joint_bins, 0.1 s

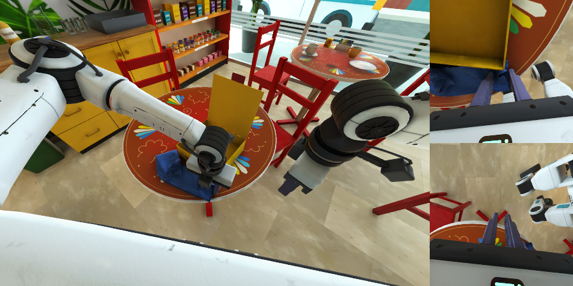R joints 86 46 -81 132 92 -96 33, 322 -155 878, 0 0 -100, -80 61 0, 17. L joints 95 19 -114 118 -97 72 85, 328 61 764, 2 6 -100, -25 -97 -6, 38. Torso joints 294. Base. Head 9 52. Camera 144 12 1257, 61 10 -78, 16 -99 0

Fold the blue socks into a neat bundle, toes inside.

128 128 128 128 128 128 128 35 128 131 128 128 128 127 125 25 128 128 128 128 128 128
